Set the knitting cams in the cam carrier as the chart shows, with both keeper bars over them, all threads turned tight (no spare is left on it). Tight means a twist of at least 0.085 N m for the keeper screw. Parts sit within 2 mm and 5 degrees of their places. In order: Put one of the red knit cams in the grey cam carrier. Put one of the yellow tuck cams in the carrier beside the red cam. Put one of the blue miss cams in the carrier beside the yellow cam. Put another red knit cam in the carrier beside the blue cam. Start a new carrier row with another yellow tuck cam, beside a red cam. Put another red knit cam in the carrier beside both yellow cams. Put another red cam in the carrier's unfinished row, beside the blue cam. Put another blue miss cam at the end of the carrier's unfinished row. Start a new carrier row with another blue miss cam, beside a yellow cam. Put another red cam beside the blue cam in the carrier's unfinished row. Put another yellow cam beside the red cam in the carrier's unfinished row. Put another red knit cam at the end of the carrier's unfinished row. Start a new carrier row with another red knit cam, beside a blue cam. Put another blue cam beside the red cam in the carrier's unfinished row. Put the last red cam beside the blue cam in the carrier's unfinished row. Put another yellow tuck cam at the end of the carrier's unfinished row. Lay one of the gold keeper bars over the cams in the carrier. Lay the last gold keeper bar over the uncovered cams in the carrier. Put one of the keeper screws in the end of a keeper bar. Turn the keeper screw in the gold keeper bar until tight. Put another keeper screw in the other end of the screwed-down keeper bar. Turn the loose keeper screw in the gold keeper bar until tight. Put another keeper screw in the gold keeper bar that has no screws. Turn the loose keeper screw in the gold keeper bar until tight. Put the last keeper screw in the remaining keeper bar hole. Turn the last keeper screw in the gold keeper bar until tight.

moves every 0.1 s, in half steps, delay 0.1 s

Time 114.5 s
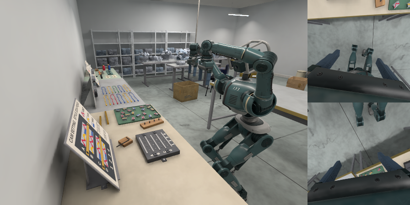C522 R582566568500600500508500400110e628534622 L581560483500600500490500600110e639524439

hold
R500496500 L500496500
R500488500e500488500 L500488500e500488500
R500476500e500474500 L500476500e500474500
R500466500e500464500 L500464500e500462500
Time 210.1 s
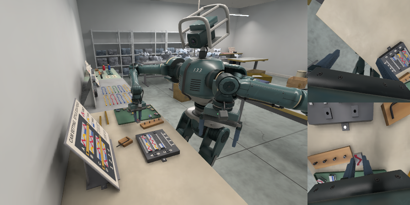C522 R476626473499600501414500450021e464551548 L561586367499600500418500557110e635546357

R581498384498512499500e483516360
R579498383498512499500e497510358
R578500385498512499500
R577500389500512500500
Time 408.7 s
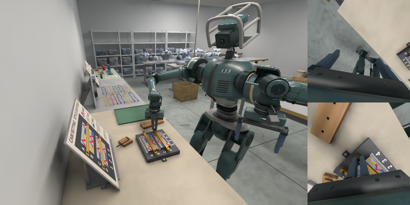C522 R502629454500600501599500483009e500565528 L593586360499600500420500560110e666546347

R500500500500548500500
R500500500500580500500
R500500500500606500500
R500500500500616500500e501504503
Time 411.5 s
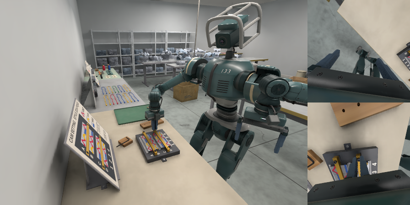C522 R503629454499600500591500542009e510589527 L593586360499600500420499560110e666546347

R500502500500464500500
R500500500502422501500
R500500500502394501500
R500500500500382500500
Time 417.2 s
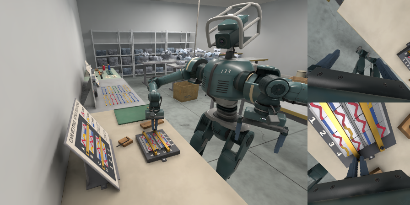C522 R502630454500600500400500492012e503575530 L593586360499600500420500560110e666546347

hold
R500500500500502500500
R500500500500510500500
R500500500500518500500
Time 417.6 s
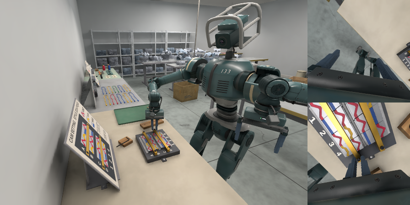C522 R502630454500600500400500492014e503575530 L593586360499600500420500560110e666546347

R501498498500522500500
R501500498500520500500
R500502500
R500504500
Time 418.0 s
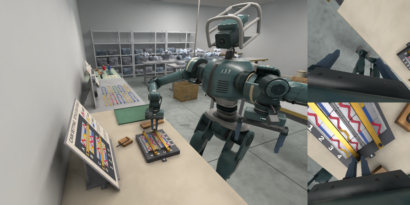C522 R502630454500600500400500507014e503576529 L593586360499600500420500560110e666546347

R500502500500500500486
hold
hold
hold
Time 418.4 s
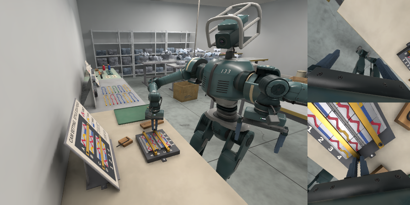C522 R502630454500600500400500508009e503576529 L593586360499600500420500560110e666546347

hold
hold
R500502500500512500500
R500504500501546498500
R500504500501578498500
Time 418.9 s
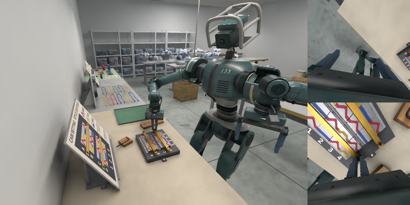C522 R502630454500600500401500516009e503576529 L593586360499600500420500560110e666546347

R500506500500592500500
R499506502500594500500
R499506502501594498500
R499504502501594498500
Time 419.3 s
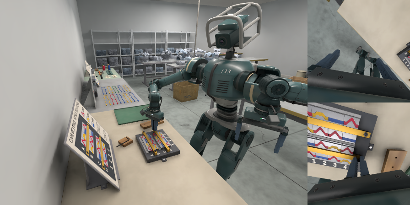C522 R502630454500600500439500579009e505580529 L593586360499600500420499560110e666546347

R500506500501594498500
R500506500501596498500
R500504500501596498500
R502504501500594500500
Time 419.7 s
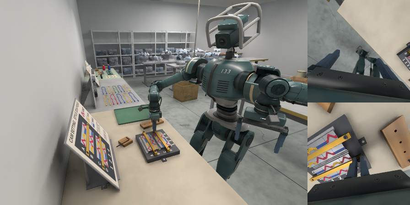C522 R502630454500600500496500600009e506582529 L593586360499600500420500560110e666546347

R502506501500594500500
R502506501499582497500
R501506498499548497500
hold
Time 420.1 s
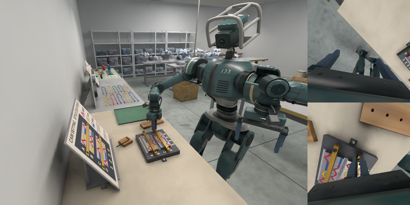C522 R502630454500600500554500584009e508586529 L593586360499600500420499560110e666546347

R501506498500504500500
hold
hold
R501498498500500500513
R501494498
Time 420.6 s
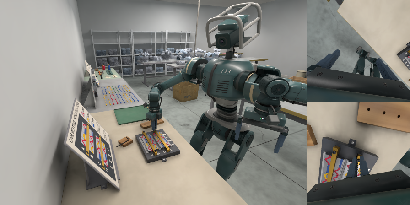C522 R502630454500600500557500582009e508587528 L593586360499600500420500560110e666546347

R501486498
R502480501
R503476505500492500500
R503478516500482500500
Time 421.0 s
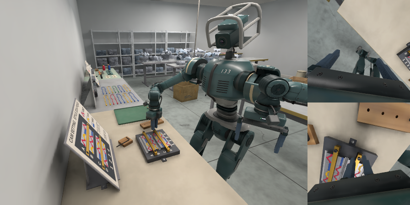C522 R502627454500600500557500582022e508586528 L593586360499600500420500560110e666546347

R506486534500462500500
R510494552500440500500
R512500565500426500500
R513502570500422500500
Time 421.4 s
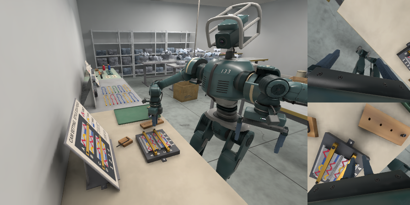C522 R504624461500600500531500595022e507582535 L593586360499600500420500560110e666546347

R515500570500420500500
R515500570502418501500
R515500570502418501500
R515500570502418501500
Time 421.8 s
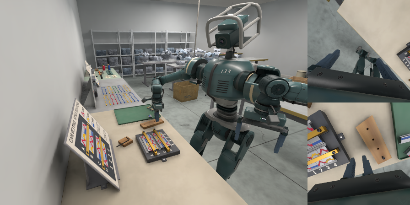C522 R507624478500600501465499594022e512573555 L593586360499600500420499560110e666546347

R515500570502418501500
R513502568501422498500
R510512558501434498500
R507520542502450501500
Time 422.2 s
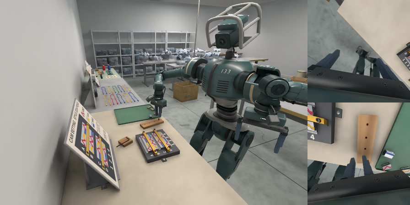C522 R510624492500600501422499563022e518566566 L593586360499600500420499560110e666546347

R504524525502470501500
R501522509500488500500
R499514502
hold
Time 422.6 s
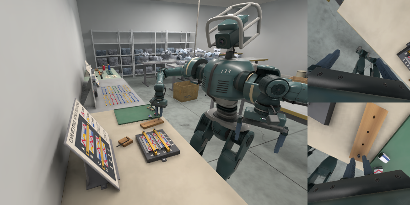C522 R511629498499600501409499541022e522563571 L593586360499600500420500560110e666546347

hold
hold
hold
R500510500
R500522500
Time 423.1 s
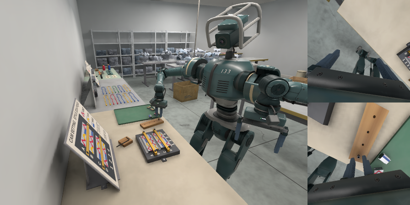C522 R511630498499600501409499542022e522563571 L593586360499600500420500560110e666546347

R500526500
R500524500498500499500
R502516501
hold
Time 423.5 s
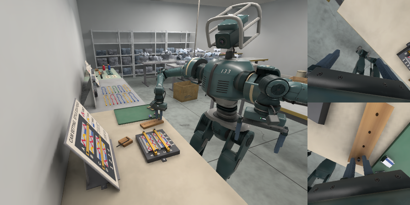C522 R511635498500600501409500542022e522565570 L593586360499600500420500560110e666546347

hold
R500498500500500500478
hold
hold
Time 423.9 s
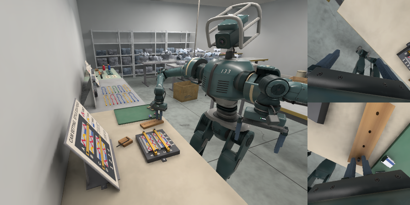C522 R511635498500600501409500542014e522565570 L593586360499600500420500560110e666546347

hold
hold
hold
R500490500
R499474497
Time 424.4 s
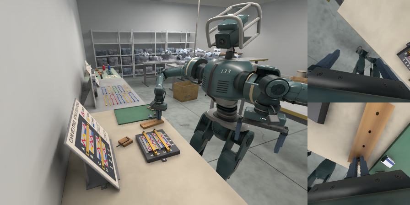C522 R511635498500600501409500542009e522565570 L593586360499600500420500560110e666546347

R500450494500494500500
R503432486500484500500
R502444467500460500500
R506468445500438500500
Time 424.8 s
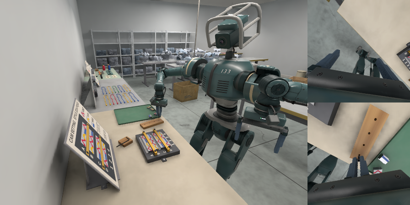C522 R511625496500600500407500537009e521562570 L593586360499600500420500560110e666546347

R506486430500422500500e454536434
R506496424500414500500e454534424
R507500422500412500500
R507500422499412502500
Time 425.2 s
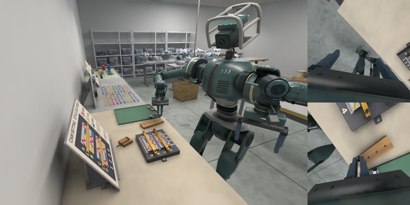C522 R512620482500600500402500482009e512569557 L593586360499600500420500560110e666546347

R507500422499410502500
R507500422498410499500
R509500423498412499500
R509500423500412500500
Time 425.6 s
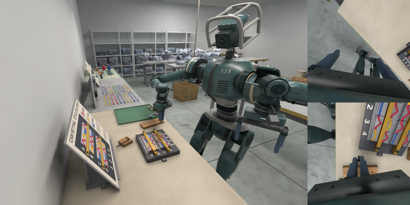C522 R514620465500600500435500424009e505574540 L593586360499600500420500560110e666546347

R507500422500410500500
R507500422498410499500
R509500423497410501500
R509500423497410501500
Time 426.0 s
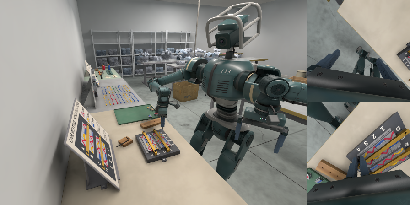C522 R515621448501600501496501400009e502575522 L593586360499600500420500560110e666546347

R507498422500410500500
R507498422500412500500
R507500422499412502500
R507500422497410501500
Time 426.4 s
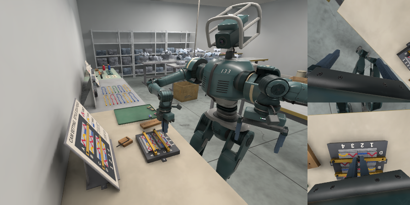C522 R517620431501600501559501420009e501572504 L593586360499600500420500560110e666546347

R508500425500412500500
R507500429500418500500
R506504445497436501500
R503508465497456501500
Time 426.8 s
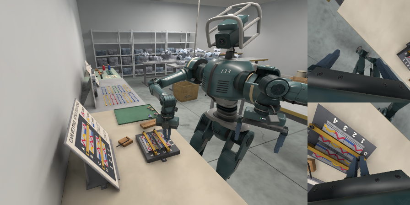C522 R519621415500600502596500472009e504568488 L593586360499600500420500560110e666546347

R502510482499478502500
R500512494500494500500
R500510500
hold
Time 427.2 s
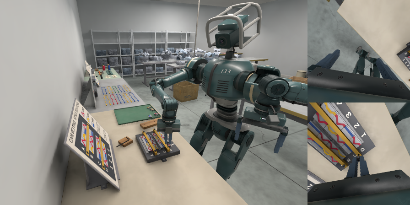C522 R519623410500600501600500492009e506568483 L593586360499600500420500560110e666546347

hold
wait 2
R500502500
R499504502
R499508502
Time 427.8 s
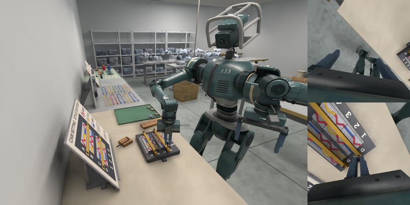C522 R519623410500600501600500492009e506568483 L593586360499600500420500560110e666546347

R499510502
R502510501
R502510501
R500512500
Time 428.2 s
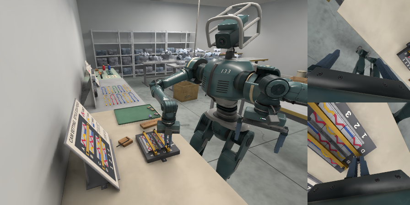C522 R519625410500600501600500492009e506569484 L593586360499600500420500560110e666546347

R500512500
R500512500
R500510500
R500508500
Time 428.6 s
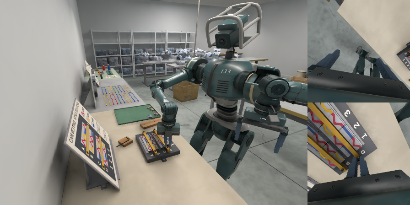C522 R519628410500600501600500492009e507570484 L593586360499600500420500560110e666546347

R500506500
R500506500
R497506501
R500500500
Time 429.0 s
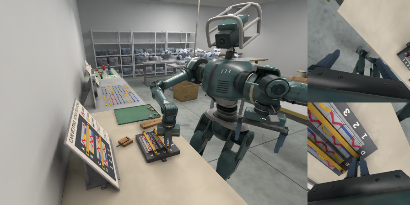C522 R519629410500600501600500492009e507570484 L593586360499600500420500560110e666546347

hold
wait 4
R499500502500502500500
R499500502500522500500
R499500502500546500500
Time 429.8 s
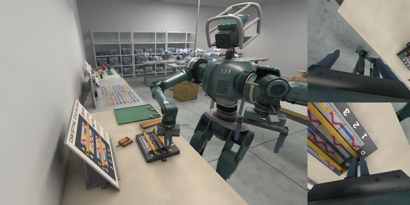C522 R519629410500600501600500491009e507570484 L593586360499600500420500560110e666546347

R499500502500578500500
R499500502502604501500
R499500502502616501500
R499500502500618500500e508522503
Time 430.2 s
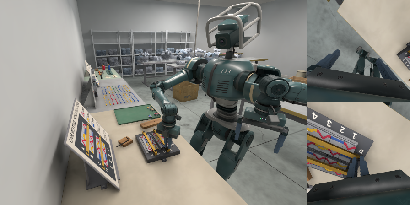C522 R519629410500600501581501441009e507572484 L593586360499600500420500560110e666546347

R499500502500618500500
R499500502500620500500
R500500500500620500500
R500500500500618500500e513526500
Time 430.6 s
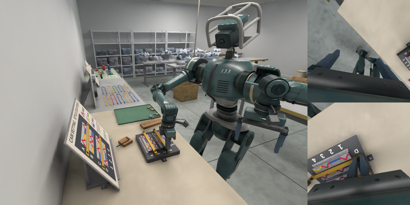C522 R519629410499600501504501400009e509576484 L593586360499600500420500560110e666546347

R500500500500618500500
R498500499500618500500
R498500499500618500500
R498500499500620500500
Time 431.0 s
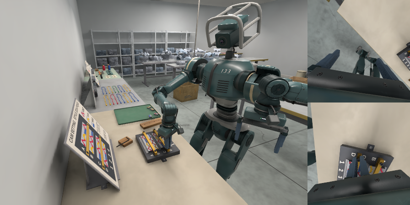C522 R520629411500600501425500434009e512581484 L593586360499600500420500560110e666546347

R498500499500620500500e518530497
R498500499500618500500
R498500499500618500500e506510500
R498500499499618502500
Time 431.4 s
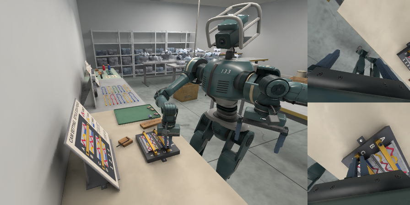C522 R520629411500600501404500528009e515587484 L593586360499600500420499560110e666546347

R496500501499618502500e500500500
R496500501500618500500e496494501
R496500501500620500500e500500500
R496500501502620501500e498498499
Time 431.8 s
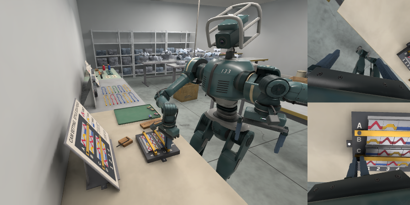C522 R520629410500600501461500592009e516588484 L593586360499600500420499560110e666546347

R496500501502618501500e501498498
R496500501502618501500e498496499
R496500501501620503500
R496500501501614503500
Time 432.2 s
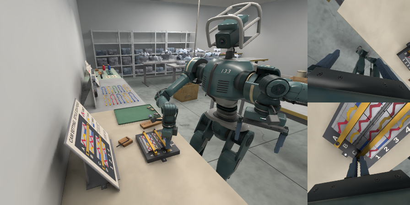C522 R520629410500600501547499588009e516588484 L593586360499600500420499560110e666546347

R496500501500590500500
R495500503500560500510
R495500503499512502508
R500502500500464500500
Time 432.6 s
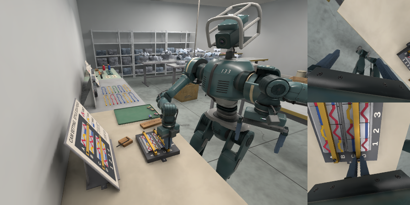C522 R519629411500600501587500549013e518591483 L593586360499600500420499560110e666546347

R503500499500422500500
R503500499500394500500
R500500500500382500500
R500500500500380500500
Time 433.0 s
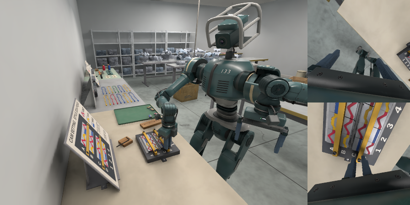C522 R519629411499600501552500585017e515587484 L593586360499600500420500560110e666546347

R500500500500382500500
R500500500500382500500
R500500500500380500500
R502498501500380500500
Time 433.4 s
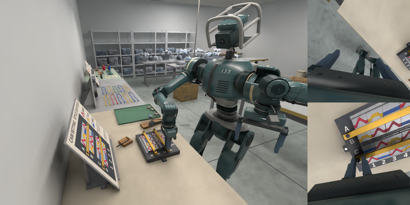C522 R519630411499600501466499594017e511581484 L593586360499600500420500560110e666546347

R502498501500380500500
R500500500500382500500e494484500
R500500500500382500500
R500500500501380498500
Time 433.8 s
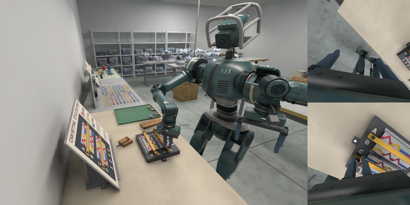C522 R519629411499600501405499532017e509576484 L593586360499600500420500560110e666546347

R500500500500380500500
R500500500500382500500
R501500498498382499500
R500500500501380498500
